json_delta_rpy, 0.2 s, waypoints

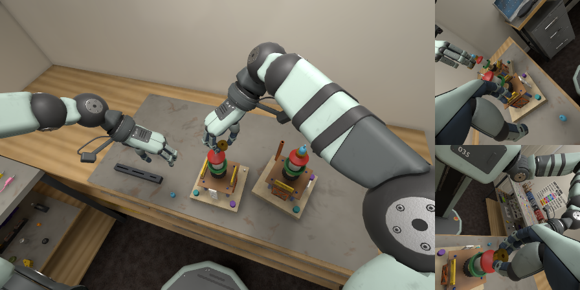R 467 15 275, -2 2 -100, -67 75 2, 19, tips 13 23 104, 20 54 105, 4 55 105, -8 36 47. L 411 179 208, 0 -1 -100, -21 98 -1, 51, tips 13 -8 104, 20 -73 106, 5 -71 105, -8 -34 56. Base. Camera 219 -87 675, 50 23 -83, 32 -94 -7

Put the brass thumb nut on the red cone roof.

{"right": {"position": {"x": 0.9, "y": 11.7, "z": -4.4}, "rotation": {"roll": 0.2, "pitch": -0.2, "yaw": 5.1}, "grip": 0.05, "thumb": {"thumb_x": 0.4, "thumb_y": 9.8, "thumb_z": -2.7}, "index": {"index_x": -0.7, "index_y": -4.8, "index_z": -2.0}, "middle": {"middle_x": 0.1, "middle_y": -4.5, "middle_z": -1.8}, "ring": {"ring_x": 0.0, "ring_y": 0.0, "ring_z": -0.1}}, "left": {"position": {"x": -1.9, "y": 3.6, "z": -3.8}, "rotation": {"roll": 0.2, "pitch": 0.1, "yaw": 0.0}, "grip": 0.62, "thumb": {"thumb_x": 0.0, "thumb_y": 0.2, "thumb_z": 1.0}, "index": {"index_x": 0.0, "index_y": 2.6, "index_z": 0.0}, "middle": {"middle_x": 0.0, "middle_y": 0.4, "middle_z": 0.0}, "ring": {"ring_x": 0.0, "ring_y": 0.4, "ring_z": -0.2}}}
